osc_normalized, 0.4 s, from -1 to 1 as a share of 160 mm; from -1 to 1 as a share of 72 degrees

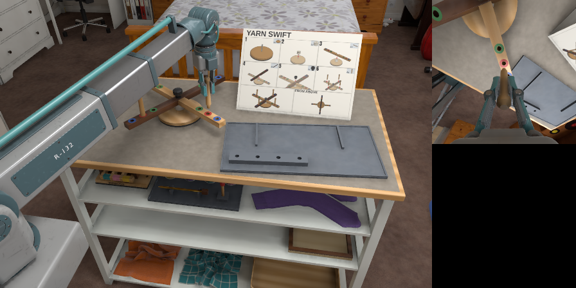R 718 -293 176, 0 0 -100, 64 -77 0, 15. Base. Camera -293 -534 778, 76 17 -62, 18 -98 -4

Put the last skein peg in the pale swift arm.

[0.004, 0.005, -0.016, 0.000, 0.000, 0.000, 0.98, 0.000, 0.000, 0.000]
